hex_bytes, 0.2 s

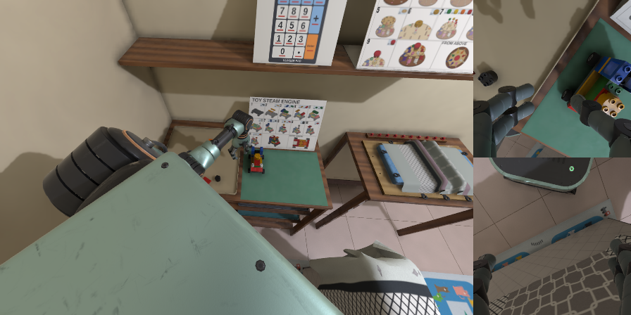R 274 997 -264, 0 100 0, 48 0 87, 126, tips 0 -75 146, 12 74 147, -12 74 147. L 18 744 526, -2 100 0, 90 2 43, 41, tips 0 30 146, 12 -28 146, -12 -28 146. Base. Head 44 56. Camera 1685, 0 83 56, 100 0 0

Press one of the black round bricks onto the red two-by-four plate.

8057FF7FE8008008000008008008008008008008008008008BA5528127F2801836ACD800800800800800800800800800800800800800800
